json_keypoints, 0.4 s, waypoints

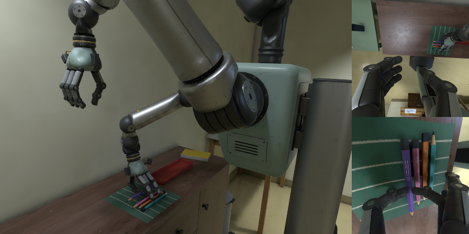R 504 13 826, -32 -1 -95, -95 -1 32, 7, tips 0 -14 129, 23 80 145, 0 10 130, -23 78 144. L 475 289 1255, 0 0 -100, 0 -100 0, 36, tips 0 28 145, 23 -26 147, 0 -26 147, -23 -26 147. Base. Camera -110 682 1359, 55 -81 -21, -82 -57 5
{"right": {"points": [542.3, 14.4, 940.0, 516.6, 13.6, 822.1, 491.5, 13.3, 830.5], "thumb": [0.0, -14.1, 128.8], "index": [23.0, 80.2, 144.6], "middle": [0.0, 10.1, 130.4], "ring": [-23.0, 78.3, 144.3]}, "left": {"points": [475.3, 288.9, 1374.6, 475.0, 260.7, 1254.6, 475.0, 316.9, 1254.6], "thumb": [0.0, 27.9, 144.7], "index": [23.0, -26.0, 146.5], "middle": [0.0, -26.0, 146.5], "ring": [-23.0, -26.0, 146.5]}, "base": [0.0, 0.0, 0.000]}

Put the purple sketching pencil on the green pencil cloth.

{"right": {"points": [542.6, 10.1, 937.2, 513.7, 9.0, 820.3, 494.8, 8.6, 826.8], "thumb": [0.0, -10.0, 126.4], "index": [23.0, 80.8, 144.3], "middle": [0.0, 3.0, 126.5], "ring": [-23.0, 78.4, 144.3]}, "left": {"points": [475.1, 289.1, 1374.6, 474.8, 260.6, 1254.6, 474.8, 317.5, 1254.6], "thumb": [0.0, 28.3, 144.8], "index": [23.0, -26.4, 146.6], "middle": [0.0, -26.4, 146.6], "ring": [-23.0, -26.4, 146.6]}, "base": [0.0, -0.1, 0.000]}
